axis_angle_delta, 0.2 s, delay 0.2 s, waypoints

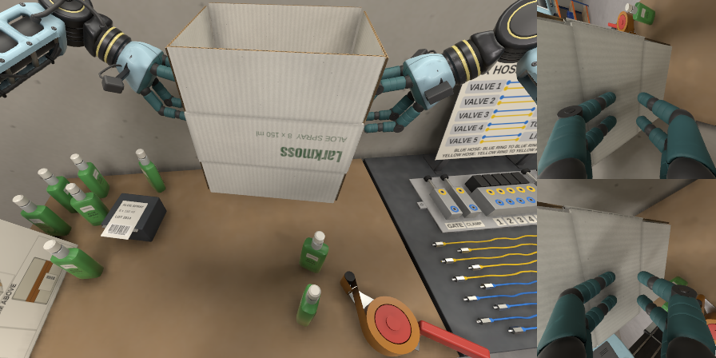R 522 -179 389, 9 76 -64, -8 -64 -76, 28, tips 18 -22 131, 19 22 131, -19 23 131, -19 -22 131. L 558 149 387, -9 -76 -64, 7 64 -77, 27, tips 18 22 131, 19 -22 131, -19 -22 131, -19 22 131. Base. Head 0 49. Camera 133 1 647, 66 0 -75, 0 -100 0

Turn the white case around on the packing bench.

right position: -0.1 0.4 -0.1; rotation: 0.06 -0.28 0.96 0.4; gripper: 3.6; thumb: -0.1 -1.0 0.2; index: 0.0 0.0 0.0; middle: 0.0 0.0 0.0; ring: 0.0 -1.4 0.3
left position: -0.1 -0.6 -0.1; rotation: -0.04 -0.65 -0.76 0.7; gripper: 4.2; thumb: 0.0 0.0 0.0; index: 0.0 -1.5 0.3; middle: 0.0 -1.4 0.3; ring: 0.0 0.0 0.0
base: -0.2 0.2 0.3
head: -0.1 0.0
